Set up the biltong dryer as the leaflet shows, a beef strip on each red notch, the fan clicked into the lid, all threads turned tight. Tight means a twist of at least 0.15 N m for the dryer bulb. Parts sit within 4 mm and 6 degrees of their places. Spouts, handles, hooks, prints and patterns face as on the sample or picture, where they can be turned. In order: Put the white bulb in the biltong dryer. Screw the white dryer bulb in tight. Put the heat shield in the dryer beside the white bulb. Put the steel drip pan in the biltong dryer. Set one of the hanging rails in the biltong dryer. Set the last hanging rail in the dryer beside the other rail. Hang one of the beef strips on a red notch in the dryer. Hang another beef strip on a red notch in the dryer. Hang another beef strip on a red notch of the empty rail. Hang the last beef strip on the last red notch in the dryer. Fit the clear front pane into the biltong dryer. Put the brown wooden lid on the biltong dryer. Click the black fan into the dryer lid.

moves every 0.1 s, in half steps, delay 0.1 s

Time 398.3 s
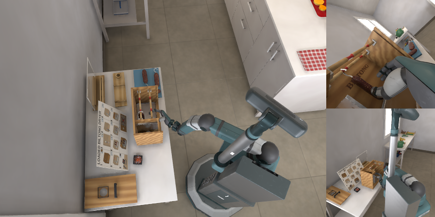C566 R484882403401491489489500599030t515524624i521569625m504569625e565808364

R463498497500496500500
R462498496
R463498497500496500500
R466498497
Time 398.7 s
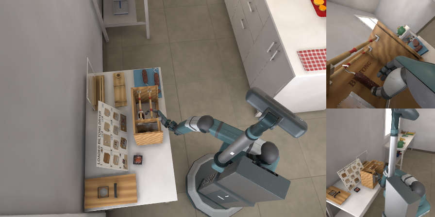C566 R476882402401491487487500599030t515524624i521569625m504569625e564811362

R471498497501498498500
R476498496501498498500
R487498498
hold
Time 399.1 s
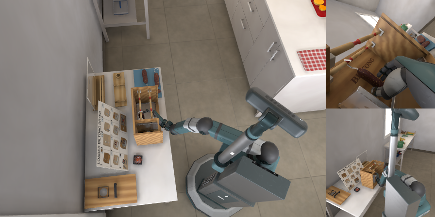C566 R470882402402491485485500599030t515524624i521569625m504569625e564813361

hold
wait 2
Rt500505500i500495500m500496500
hold
Rt500505500i500495500m500496500
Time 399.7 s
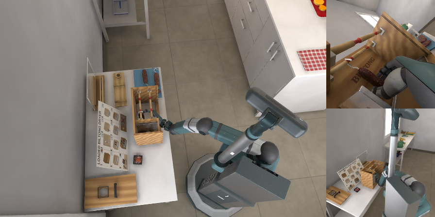C566 R470882402402491485485500599026t515526624i521567625m504568625e564813360

Rt500504500i500495500m500495500
Rt500504500i500495500
Rt500504500i500495500m500495500
Rt500504500i500495500m500495500
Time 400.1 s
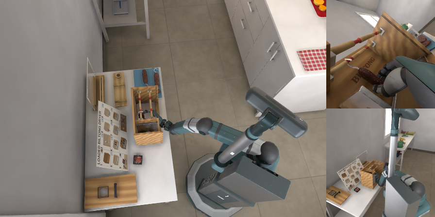C566 R470882402402491485485500599015t515531624i521561626m504562625e564813361

Rt500499500i500499500m500495500
Rt500502499i500498499m501500500
Rt501508498i500496498m500500499
Rt501513496i500493497m500499498
